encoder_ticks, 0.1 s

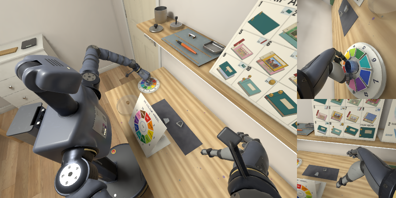R joints 87 55 -36 91 -83 93 -138, 527 -257 526, -8 57 -82, 99 15 0, 96, tips 15 -12 123, 21 106 124, 4 106 125, -13 107 122, -28 104 102. L joints 64 93 -102 88 -26 29 57, 424 544 50, 36 20 -91, -50 87 -1, 28, tips 15 -17 124, 15 -76 125, 7 -45 63, -10 -43 56, -22 -41 51. Torso joints 709. Camera 331 -354 915, 5 63 -78, 98 -20 -10
3040,2673,1634,3083,1104,3102,480,96,15,-12,123,21,106,124,4,106,125,-13,107,122,-28,104,102,2776,3101,887,3045,1752,2378,2694,28,15,-17,124,15,-76,125,7,-45,63,-10,-43,56,-22,-41,51,709

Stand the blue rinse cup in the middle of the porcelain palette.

3040,2674,1634,3083,1104,3102,480,96,15,-12,123,21,106,124,4,106,125,-13,107,122,-28,104,102,2775,3096,886,3039,1764,2370,2677,13,15,-30,122,16,-64,123,7,-44,63,-10,-44,55,-21,-41,51,709
